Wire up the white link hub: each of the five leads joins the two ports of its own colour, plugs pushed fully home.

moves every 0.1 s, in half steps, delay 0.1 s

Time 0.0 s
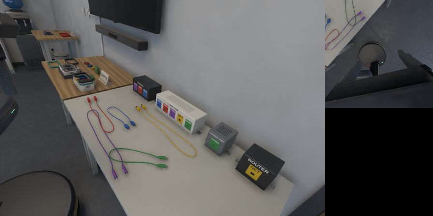C533 R429547308500600500525500403110e356462341

hold
B502498502
B507493507
B515486514
B522478521
B529472528
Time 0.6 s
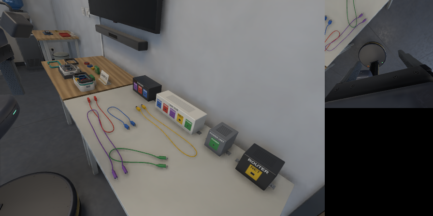C533 R435547308500600500528500404110e360462340

B535467533
R502500500 B540463538
B544458542
B547456545
B549455547
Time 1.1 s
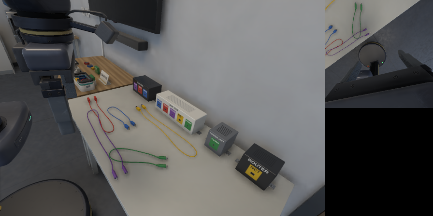C533 R465547311500600500541500409110e385462332

B549455547
B549455546
B547457544
B543460541
B538464537
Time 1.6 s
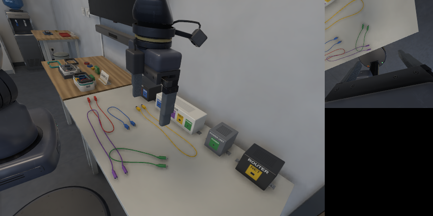C533 R502547321499600500557500418110e419462328

B533468532
B527474527
B521480521
B514486514
B507493506
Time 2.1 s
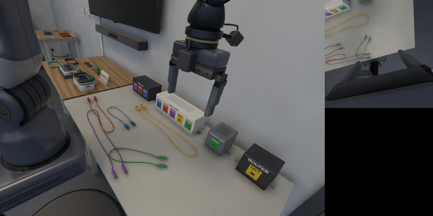C533 R523547330499600500565500424110e442462328

hold
hold
hold
hold
hold
R500504500
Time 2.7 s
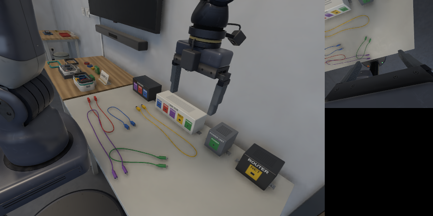C533 R524547331500600500566500424110e444462328

R500514500e500514500
R498526500e498530500
R498536500e498540500
R500544500e502542500
R500552498e504542500
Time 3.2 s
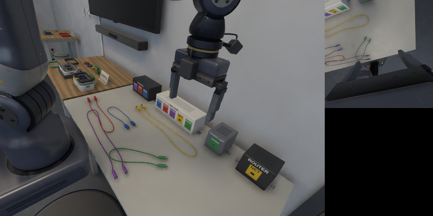C533 R524552331500600500566500424110e444467328

R500548498e502540500
R500540500e500540500
R498540500e500542500
R498540500e498542500
R500540500e500542500
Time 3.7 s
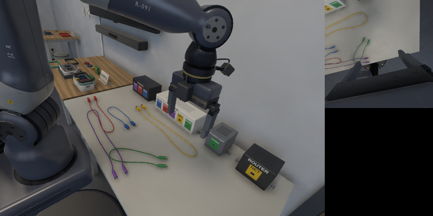C533 R524565331499600500566500424110e445479328

R500538500e500540500
R500540500e500540500
R500538500e500540500
R500538500e500540500
R498540500e500540500
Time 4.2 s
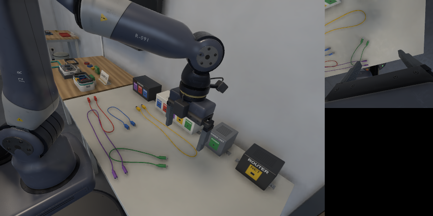C533 R524577331500600500566500424110e445490328

R498540500e500540500
R500532498e498538500
R500522498e496536500
hold
hold
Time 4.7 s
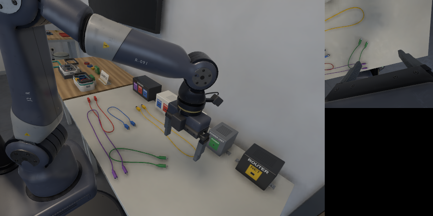C533 R524586331500600500566500424110e444501328

hold
hold
hold
R496510510502508498460
R492520522504518496460
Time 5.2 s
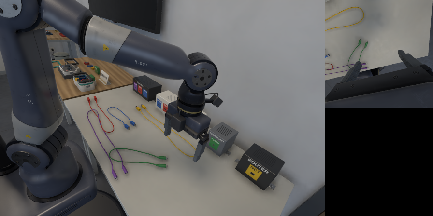C533 R524586331500600500565500424109e444502328

R487532538504528492460
R485544550506538490460
R479558562508550486460
R477566572508558482460
R477566572504560482462
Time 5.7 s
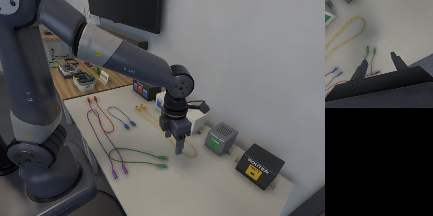C533 R520599344510599504534500406064e441501330

R479564564504556484500
R483566550502542486500
R487566534502530490500
R492566520502518494500
R496562508500508498500
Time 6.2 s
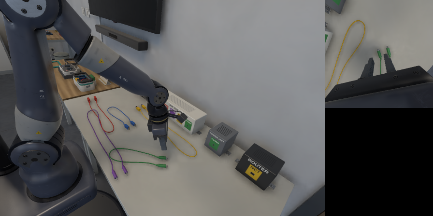C533 R515617358524597499494500400031e443502335

R498548502
R500530500
R500516500
hold
hold
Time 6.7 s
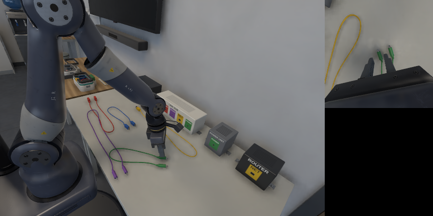C533 R515627358524597498492500400031e451504339

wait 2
R500516498500498498492
R500532496500494498500
R500536496500494500500
R498532498
R498528500
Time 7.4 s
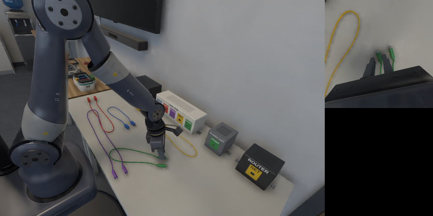C533 R515632358524597499496500400023e455506340

R498524500
R500514500
R500510498500500500477
hold
hold
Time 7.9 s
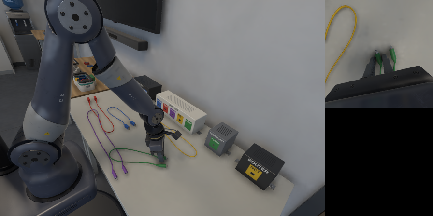C533 R514636358525597499496500400022e459507342

hold
hold
hold
R504494508
R510474516502498500500
R517448528502492500500
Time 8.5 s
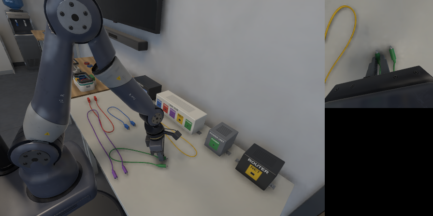C533 R515635358525597499496500400012e458507342

R521436538500484500500
R529448555500464500500
R535470565500444500500
R539484569500436500500
R539490569500434500500
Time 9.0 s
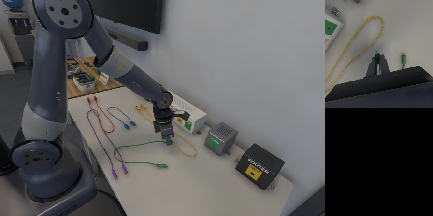C533 R522623371524597505523500403012e454506342

R539498563500444500500
R539506557500458500500
R539516549500474500500
R539520539502488498500
R531518527502494498500
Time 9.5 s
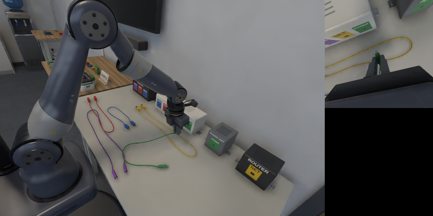C533 R532623388518597515563500422012e465512349

R522512516
R510506508500500500500
hold
hold
hold
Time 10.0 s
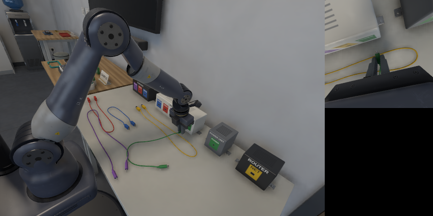C533 R538627392518597516565500424012e470516352

hold
hold
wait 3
R502500508
R504500518
R506502524
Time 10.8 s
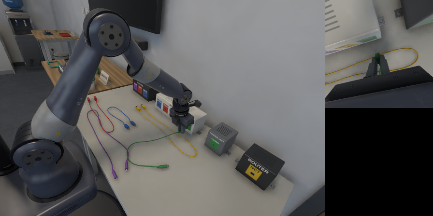C533 R538627394518597516565500424012e470516353

R508502522500502500500
R510500516
R510500512
R510500508
R508498506
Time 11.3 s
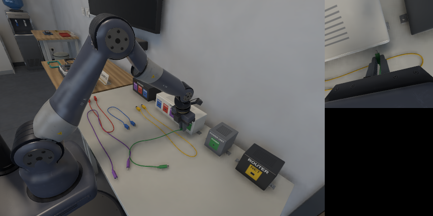C533 R540627399518597515564500423012e472519356

R508498506
R508498506
R510500506502500498500
R510498508
R512498508502500496500
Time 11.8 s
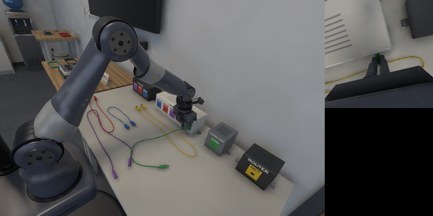C533 R543627401519597516564500423012e473520357

R514498510
R516498512504500496500
R516498512
R520498514504500494500
R524498518
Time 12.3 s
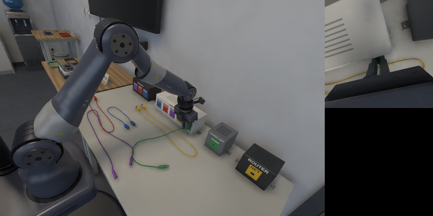C533 R544627402519597516564500424012e474521357

hold
R524498518
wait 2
R512498510504500496500
R504498502500500498513
R502498500
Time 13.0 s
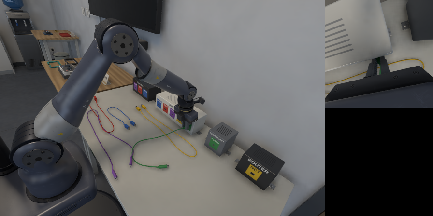C533 R544627402518597515565500424012e475522358

hold
R498498496502500500500
R498494496
R492482492
R480468486
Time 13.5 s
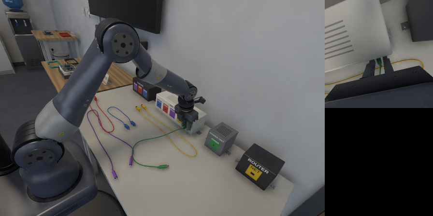C533 R544627402518597516565500424025e474521358

R465458471
R449460453500504500506
R441470429500518500500
R442482409500534500500
R448492397500546502500
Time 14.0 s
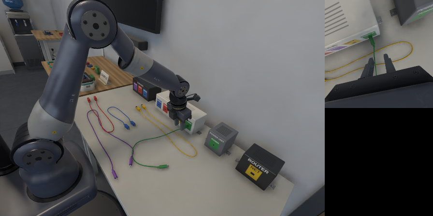C533 R532618389520597514557500418031e463511349

R450496389500552502500
R452498389500554500500
R452500393498554500500
R456504401498548500500
R464512415500542500500
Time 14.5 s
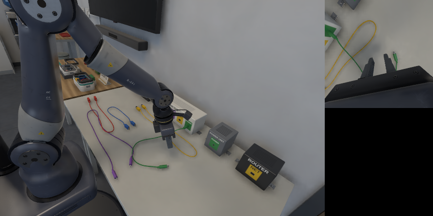C533 R519617359524597503512500401031e448503337

R475532442500530502500
R485546466498516502500
R494542484498506500500
R498530496
R498518500500502500500
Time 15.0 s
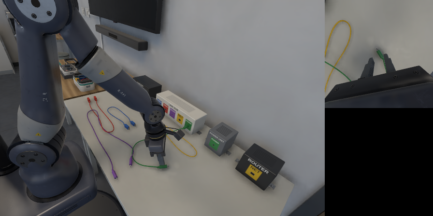C533 R514626348525597498493500400031e449503334

R500506500
hold
hold
hold
R502504498500488500492
R502510496500476500500
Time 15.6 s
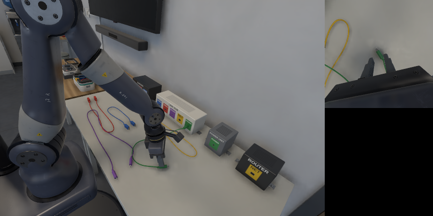C533 R514628348524597498493500400029e451504335

R502514494500470500500
R504514494500468500500
R502520496500476500500
R500524496500486500500
R500524498
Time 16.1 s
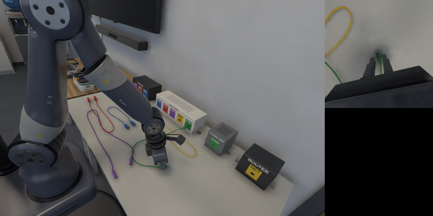C533 R515632347524597504518500402023e455505334

R500522500
R500514500
hold
R500504500500500500477
hold
hold
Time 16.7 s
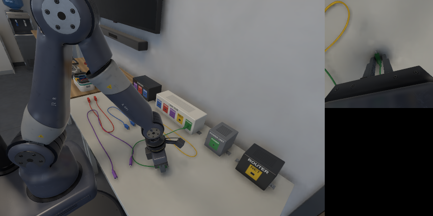C533 R515636347524597505519500402022e459507335

hold
hold
hold
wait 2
R508484504
R520464506
